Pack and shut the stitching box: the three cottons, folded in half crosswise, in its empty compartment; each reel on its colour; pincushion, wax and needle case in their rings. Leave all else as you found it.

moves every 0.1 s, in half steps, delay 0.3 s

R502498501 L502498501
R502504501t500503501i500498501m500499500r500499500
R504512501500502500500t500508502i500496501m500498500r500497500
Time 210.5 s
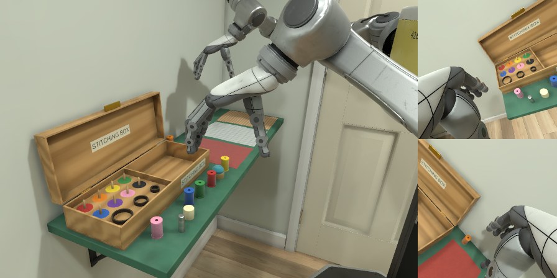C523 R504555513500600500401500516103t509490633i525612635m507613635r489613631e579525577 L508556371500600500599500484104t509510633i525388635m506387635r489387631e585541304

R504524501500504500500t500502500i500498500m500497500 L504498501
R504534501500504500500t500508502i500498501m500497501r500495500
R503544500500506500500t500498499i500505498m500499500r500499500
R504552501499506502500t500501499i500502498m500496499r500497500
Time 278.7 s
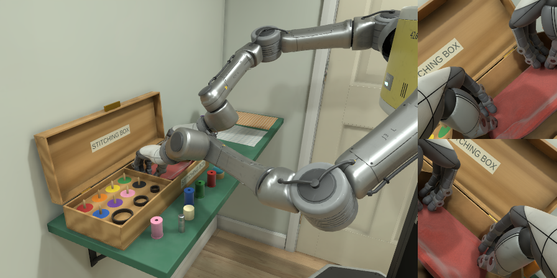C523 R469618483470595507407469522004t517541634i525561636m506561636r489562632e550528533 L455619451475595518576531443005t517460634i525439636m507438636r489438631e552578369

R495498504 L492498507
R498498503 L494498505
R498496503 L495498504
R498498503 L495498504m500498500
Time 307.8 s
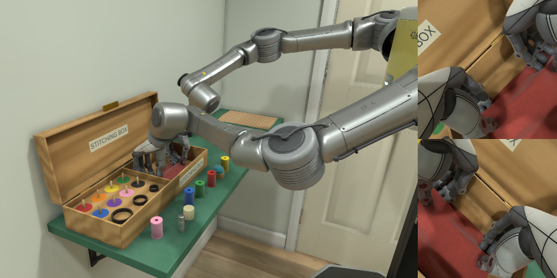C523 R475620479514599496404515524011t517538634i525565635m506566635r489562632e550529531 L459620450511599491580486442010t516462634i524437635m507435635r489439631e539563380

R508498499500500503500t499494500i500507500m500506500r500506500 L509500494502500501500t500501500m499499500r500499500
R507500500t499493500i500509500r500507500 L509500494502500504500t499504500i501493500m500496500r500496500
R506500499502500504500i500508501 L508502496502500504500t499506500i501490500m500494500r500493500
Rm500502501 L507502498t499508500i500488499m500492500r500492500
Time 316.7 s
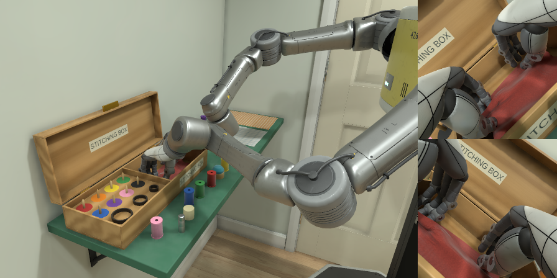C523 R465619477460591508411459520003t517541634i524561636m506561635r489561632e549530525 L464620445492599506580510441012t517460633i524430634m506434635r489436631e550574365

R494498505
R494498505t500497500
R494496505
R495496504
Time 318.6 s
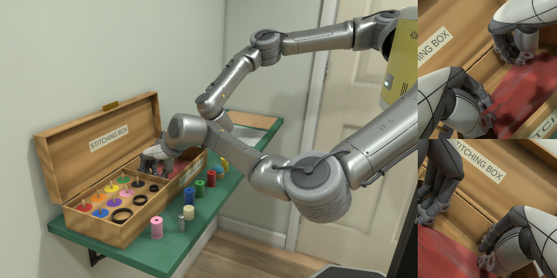C523 R462619478460591508411459520004t517540634i524561636m506561635r489561632e549530525 L463619446496600503581505441000t519452631i524436633m506437634r489436631e547571367

Lt499495498i500504499
Lt499494498i500505499m500503499r500501500
Lt499494498
Lt500494498
Lt500494497i499505498m500503499r500501501
Lt500493497
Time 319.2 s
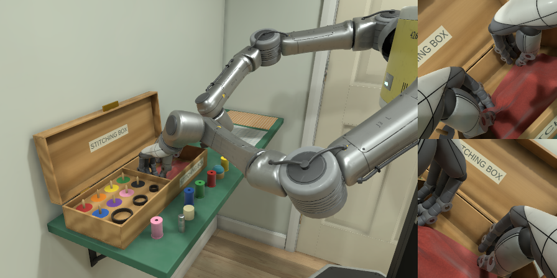C523 R462619478460591508411459520004t517540634i524561636m506561635r489561632e549530525 L462619446497600502581503441000t519451631i524436634m506439634r489439632e547571367

Lt500493497r500501500
Lt500493498i500505499
Lt500493498
L502496501t500493497
L502492501t500493497i499506498m500504499r500501500
L502488501502500501500t500493497
L502484501502500504500t500492497i499506498
L503482502504500505500t500492497
L503478502504500505500t500492497
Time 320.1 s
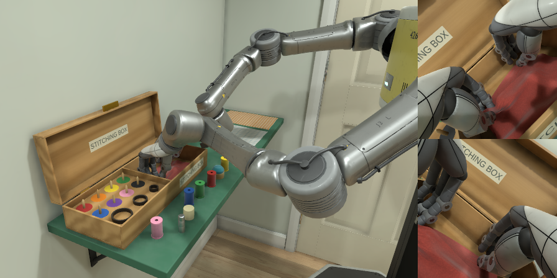C523 R462619478460591508411459520004t517540634i524561636m506561635r489561632e549530525 L462618446497600502581504441000t519451631i524436634m507439634r489440631e547571367

L503480502502500504500t500492497
L503482502502500504500t500492497i499507498
L502486501503500502500t500492497
L503490500t500492497
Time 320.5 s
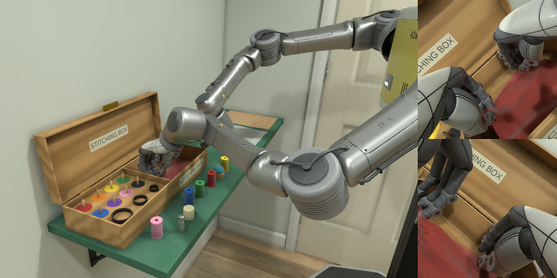C523 R462619478460591508411459520004t517540634i524561636m506561635r489561632e549530525 L462614446494600504581508441000t518451632i524436634m507439635r489441631e547571366

L503492500502500501500t500491497r500501500
Lt500491497
Lt500491497m500504499
Lt500491496
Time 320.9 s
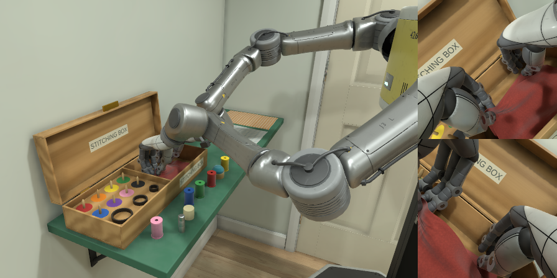C523 R462619478460591508411459520004t517540634i524561636m506561635r489561632e549530525 L462612447492600506581510442000t518451632i524436635m507439635r489441631e548571365

Lt500491496i499508497m499505498
Lt500491496r500501500
L503498502t500491496
Lt500491496
Lt500491496
Lt500490496
Lt500490496
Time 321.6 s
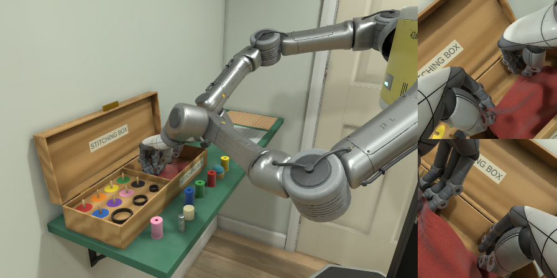C523 R462619478460591508411459520004t517540634i524561636m506561635r489561632e549530525 L462612447492599506580510442000t518451632i524436635m506440635r489442631e548571365

Lt500490496
Lt500491496
Lt500491496
Lt500490496
Lt500490496
Lt500490496
Lt500490496
Lt500490496
Lt500490496
Lt500490496
Lt500490496
Lt500490496
Lt500490496
Lt500490496
Lt500490496
Lt500490496
L503492500t500490496
L506488499t500490496
L507482498t500490496
L510480497t500490496
L512474497t500490496
L512472497t500490496
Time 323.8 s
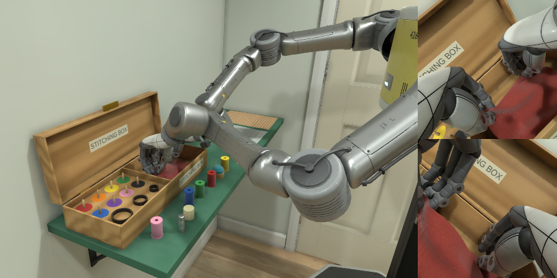C523 R462619478460591508411459520004t517540634i524561636m506561635r489561632e549530525 L463610447492599506580510442000t518451632i524436635m506440635r489442631e548570364

L514472495t500490496
L515474494t500490496
L518474493t500490496
L518476493t500490496
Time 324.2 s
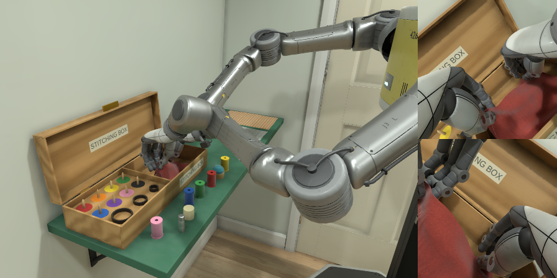C523 R462619478460591508411459520004t517540634i524561636m506561635r489561632e549530525 L465605446492599506580511442000t518451632i524436635m506440635r489442631e548569361

L516478495t500490496
L512484497t500490496
L510488497t500490496
L507492500t500490496
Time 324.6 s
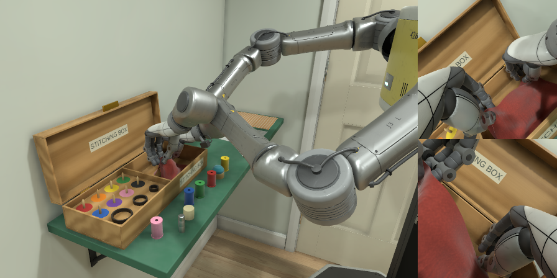C523 R462619478460591508411459520004t517540634i524561636m506561635r489561632e549530525 L468600444492599506581511442000t518451632i524436635m506440635r489442631e548568358

Lt500490496
Lt500490496
Lt500490496
Lt500490496
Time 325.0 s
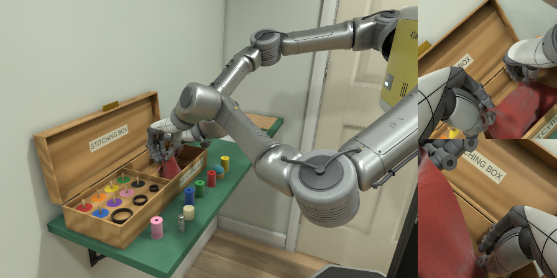C523 R462619478460591508411459520004t517540634i524561636m506561635r489561632e549530525 L469599443492599506581510442000t518451632i524436635m506440635r489442631e548568358

Lt500490496
Lt500490496
Lt500490496
Lt500490496
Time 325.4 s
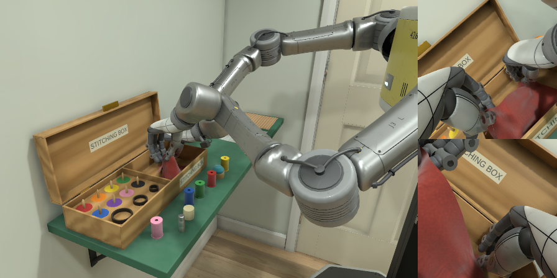C523 R462619478460591508411459520004t517540634i524561636m506561635r489561632e549530525 L469599444492599506580510442000t518451632i524436635m506440635r489442631e548568358

Lt500490496
Lt500490496
Lt500490496
Lt500490496
R502500501 Lt500490496
R502502501 Lt500490496
R504502501 Lt500490496
Rt500499500 Lt500490496
Lt500490496
R502500501 Lt500490496
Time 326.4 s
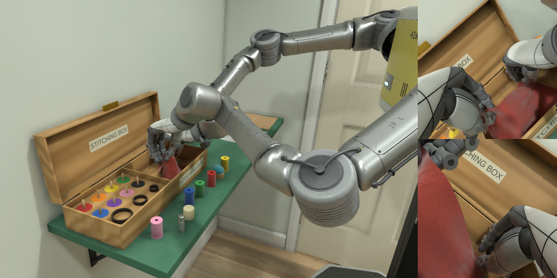C523 R462619478460591508411459520003t517541634i524561636m506561635r489561632e549531525 L469599444492599506580510442000t518451632i524436635m506440635r489442631e548568358

Rt499497501 Lt500490496
Rt499496501 Lt500490496
Lt500490496
Lt500490496
Rt499496501 Lt500490496
R503500502t499495501 L499500502t500490496
L495502504t500490496
R504500505500502500500 L492504507500500503500t500490496
R504500508500504500500t499495502 L488504509t500490496
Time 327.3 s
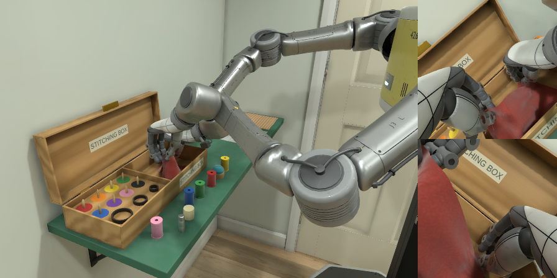C523 R462619478460591508411459520003t517542634i524561636m506561635r489561632e549531525 L469599444492599506581510442000t518451632i524436635m506440635r489442631e548568358

R506500509500506500500 L486508509500500503500t500490496
R507502510500506500500t499495502e497494488 L482510511502500504500t500490496
R507502510502506501500e495494484 L482510511t500490496
R507502510503506500500t499493501e497492485 L482510511t500490496
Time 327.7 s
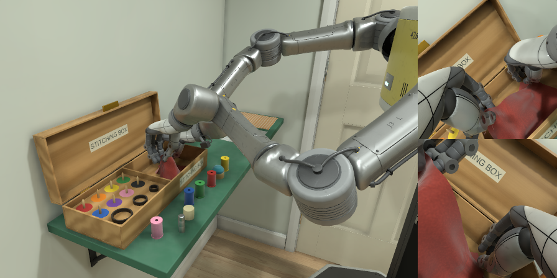C523 R462619479460591509411459521004t517541634i524561636m506561635r489561632e549531525 L466600445491599507580511442000t518451632i524436635m506440635r489442631e547568360

R507502510501506498500 L483512509500500503500t500490496
R506502512 L484514508t500490496
R506502512500506500500 L486516509t500490496
R506502512500506500500t499493502 L487516510t500490496
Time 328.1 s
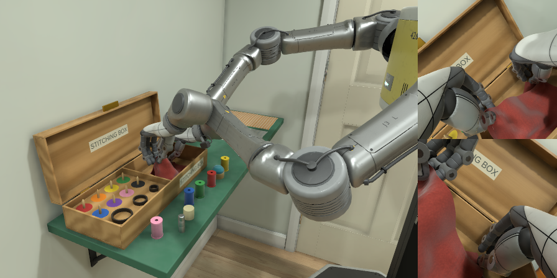C523 R463619481461591511412459525003t517541634i524561636m506561635r489561632e548528523 L462603447489599508580513442000t518451632i524436635m506440635r489442631e546568364

R507502510500506500500 L486518509t500490496
R506502512e495500486 L487518507t500490496
R506502509501504498500e495492481 L490518507t500490496
R506502509503504500500e497496485 L495520504498500499500t500490496
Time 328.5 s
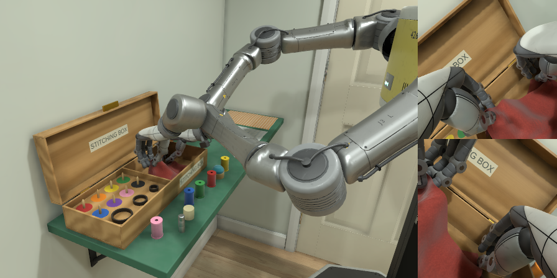C523 R464619483461591512413459528004t517541634i524561636m506561635r489561632e548528524 L458607449489599508580514442000t518451632i524436635m506440635r489442631e546569367

R505502506502504501500e498504489 L502520501498500496500t500490496
R504502505 L507520500496500495500t500490496
L511520498t500490496
L514520495497500498500t500490496
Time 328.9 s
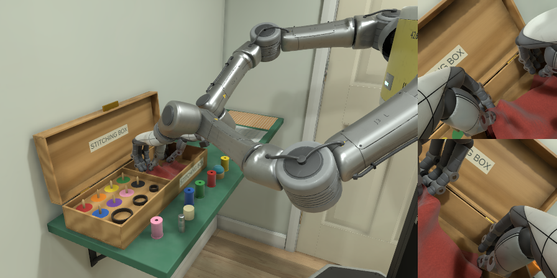C523 R464619484461591514414459530004t517540634i524561636m506561635r489561632e547526522 L456611449490599507580512441000t518451632i524436635m506440635r489442631e545570370

L514516495497500498500t500490496
L511512496497500498500t500490496
L508508499t500490496
L507504500500500497500t500491496
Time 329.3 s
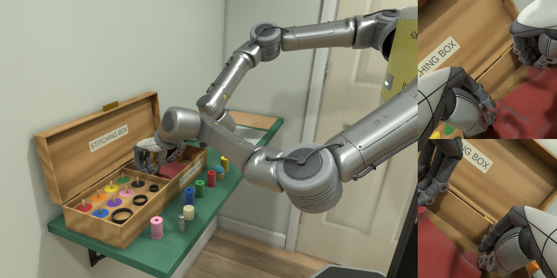C523 R464619485461591514414459531005t517540635i524561636m506561635r489561632e547526521 L458616449492600505580509441000t518451632i524436635m506440635r489442631e546571370

Lt500491496
Lt500490496
Lt500490496
Lt500490497
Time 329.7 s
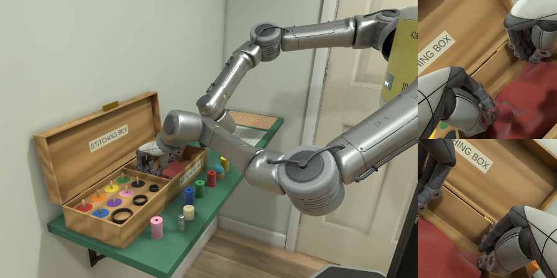C523 R464619485461591514414459531004t517540635i524561636m506561635r489561632e547526521 L460618448494600504581507441000t518451632i524436635m506440635r489442631e547571370

Lt500490496
Rt499494501 Lt500491496
Lt500491496i499508498
Lt500491496
Lt500490496
Rt499494501 Lt500490496
Lt500490496
Lt500490496
Lt500490496
Lt500490496
Lt500490496
Lt500490496
Lt500490496
Lt500490496
Lt500490496
Lt500490496
Lt500490496
Lt500490496
Lt500490496
Rt499495501 Lt500490496
Lt500490496
Rt499495502 Lt500490496
Lt500490496
Lt500490496
Lt500490496
Lt500490496
Lt500490496
Lt500490496
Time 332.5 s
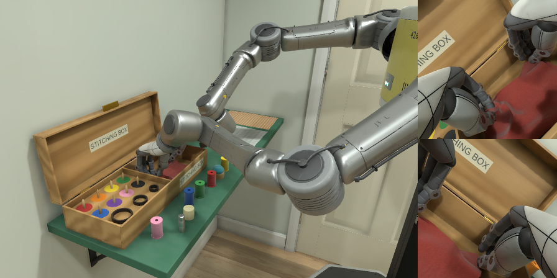C523 R465619484461591514414459531004t517540635i524561636m506561635r489561632e547526521 L460618448494600504581507441000t518452632i524437635m506441635r489442631e547571370

Lt500490496
Lt500490496
Lt500490496
Lt500490496
Rt499494500 Lt500490496
Lt500490496
Lt500490496
R503502502t499495501 Lt500490496
Lt500490496
Rt499494501i500501499m500501500r500501500 Lt500490496
R502496501500500497500t499494502 Lt500490496
R500490500498498493500t498492502i500503500m500503500r500503500 Lt500490496
R500482500497496490500 Lt500490496
R500476500496494489500t499494500i500503500m500503500r500503500 L503498500t500490496
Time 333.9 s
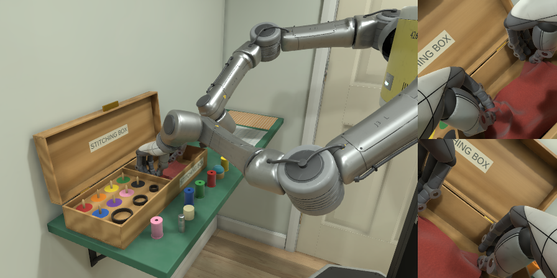C523 R465619485462591514414460531006t517539634i524561635m506562635r489562632e547525522 L460618448494600504581507441000t518452632i524437635m506441635r489442631e546571370

R500474497495494486500t500499499i500504500m500503500r500504500 Lt500490496
R502476494495494486500t501503499i500502500m500502500r500502500 Lt500490496
R507484490495492486500t500501499i500504500m500505500r500504500 Lt500490496
R511492488495492484500i500502500r500502500 Lt500490496
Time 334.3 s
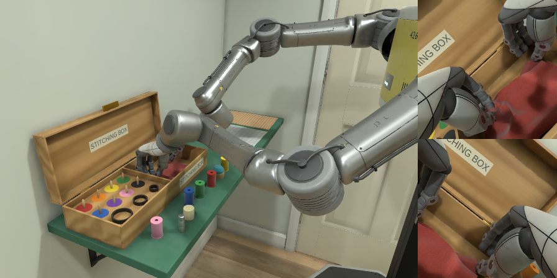C523 R464615484469595511410468529017t515531635i524565635m506565635r489566632e547521524 L460618448494600504581507441000t518452632i524437635m506441635r489442631e547571370

R514496485495492484500t499496500i500505500m500506500r500505500 Lt500490496
R514498485495492484500t500498500i500502500m500502500r500502500 Lt500490496
R515500487495492484500t499496500i500505500m500504500r500505500 Lt500490496
R515500487497492485500t500498500i500502500m500501500r500502500 Lt500490496
